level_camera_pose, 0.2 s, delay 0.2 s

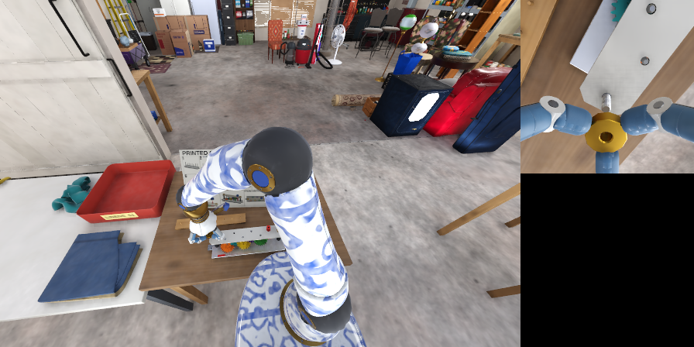R -191 644 277, 0 100 0, 13 0 -99, 25, tips 0 -21 131, 17 10 132, -18 10 132. Base. Camera 778, 0 73 68, 100 0 0
R452661319500600500513500401025t500500500i500500500m500500500 B500500500

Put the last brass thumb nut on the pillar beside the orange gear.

R453662320501600501513501401010t500503498i495498498m506497496
